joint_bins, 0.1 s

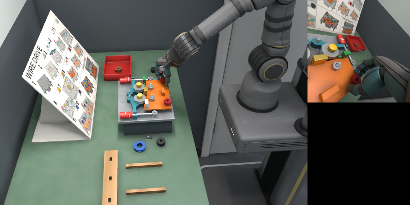R joints -2 -3 7 129 -46 54 103, 401 -44 925, 0 0 -100, 40 -92 0, 31, tips 13 18 105, 20 61 105, 5 61 105. Torso joints 484. Base. Camera 507 832 1583, -6 -75 -66, -100 8 0

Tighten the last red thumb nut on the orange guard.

120 120 107 135 146 102 69 99 128 128 128 128 128 128 128 128 128 128 128 128 128
